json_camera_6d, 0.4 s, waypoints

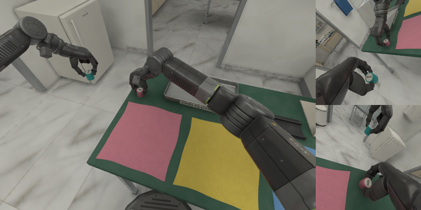R -82 -68 672, 0 62 78, -78 -49 39, 30, tips 15 23 124, 24 69 125, 6 68 125, -10 40 66, -22 39 60. L -303 -142 636, 0 62 78, -85 41 -32, 24, tips 14 -26 124, 25 -66 126, 6 -65 125, -10 -43 56, -22 -42 51. Base. Head 6 49. Camera 517, 0 -62 -78
{"right": {"position": [-0.082, -0.068, 0.672], "rotation": [-0.627, 0.611, -0.483, -0.779, -0.489, 0.392], "gripper": 0.030, "thumb": [0.015, 0.023, 0.124], "index": [0.024, 0.069, 0.125], "middle": [0.006, 0.068, 0.125], "ring": [-0.010, 0.040, 0.066], "little": [-0.022, 0.039, 0.060]}, "left": {"position": [-0.303, -0.142, 0.636], "rotation": [0.521, 0.669, -0.529, -0.853, 0.408, -0.325], "gripper": 0.024, "thumb": [0.014, -0.026, 0.124], "index": [0.025, -0.066, 0.126], "middle": [0.006, -0.065, 0.125], "ring": [-0.010, -0.043, 0.056], "little": [-0.022, -0.042, 0.051]}, "base": [0.000, 0.000, 0.000], "head": [0.098, 0.850]}

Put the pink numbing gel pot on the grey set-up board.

{"right": {"position": [-0.082, -0.068, 0.672], "rotation": [-0.625, 0.613, -0.483, -0.781, -0.489, 0.389], "gripper": 0.012, "thumb": [0.015, 0.030, 0.124], "index": [0.024, 0.065, 0.125], "middle": [0.006, 0.063, 0.125], "ring": [-0.010, 0.040, 0.066], "little": [-0.021, 0.039, 0.060]}, "left": {"position": [-0.304, -0.142, 0.636], "rotation": [0.528, 0.666, -0.527, -0.849, 0.415, -0.327], "gripper": 0.009, "thumb": [0.016, -0.041, 0.120], "index": [0.024, -0.058, 0.124], "middle": [0.006, -0.059, 0.123], "ring": [-0.010, -0.043, 0.056], "little": [-0.021, -0.042, 0.051]}, "base": [0.000, 0.001, 0.000], "head": [0.101, 0.849]}
